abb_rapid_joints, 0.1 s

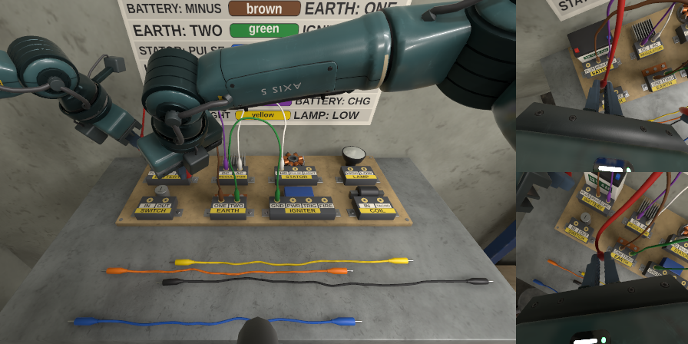R joints 112 0 -101 92 -95 67 54, 458 130 184, 42 21 -88, 64 -76 13, 10. L joints 120 55 -119 104 -90 58 15, 549 253 183, 48 -13 -87, -52 -84 -16, 10. Torso joints 350. Base. Head 0 40. Camera 114 0 467, 76 0 -64, 0 -100 0
T_ROB_R: MoveAbsJ [111.8,-0.1,-100.9,91.8,-95.0,67.0,53.6], vmax, fine, tool0;
T_ROB_R: g_MoveTo 9.9;
T_ROB_L: MoveAbsJ [120.5,55.0,-118.8,104.0,-90.3,57.7,15.1], vmax, fine, tool0;
T_ROB_L: g_MoveTo 9.9;
Set_torso [350.0];
Set_base [0.0,0.0,0.0];
Set_head [-0.1,40.1];

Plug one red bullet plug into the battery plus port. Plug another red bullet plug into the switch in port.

T_ROB_R: MoveAbsJ [109.2,-7.4,-101.7,82.8,-100.7,63.0,58.7], vmax, fine, tool0;
T_ROB_R: g_MoveTo 0.0;
T_ROB_L: MoveAbsJ [116.8,55.7,-117.6,99.3,-91.8,51.1,15.9], vmax, fine, tool0;
T_ROB_L: g_MoveTo 0.0;
Set_base [0.1,-0.1,0.0];
